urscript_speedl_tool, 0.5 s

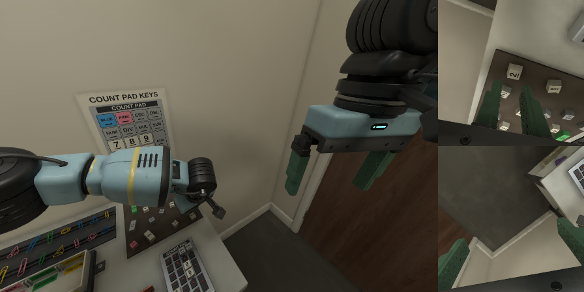R 175 166 175, 0 100 0, -100 0 -9, 110. L -94 427 330, -24 93 28, -77 0 -64, 23. Base. Camera 471, 0 49 87, 100 0 0

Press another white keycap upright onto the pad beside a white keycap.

speedl(in_tool([0.000, 0.000, 0.000, 0.00, 0.00, 0.00]), a=5) # right
rq_move(0) # right
speedl(in_tool([0.015, 0.002, 0.030, -0.01, -0.03, 0.00]), a=5) # left
rq_move(202) # left
set_base([0.000, 0.000, 0.000])
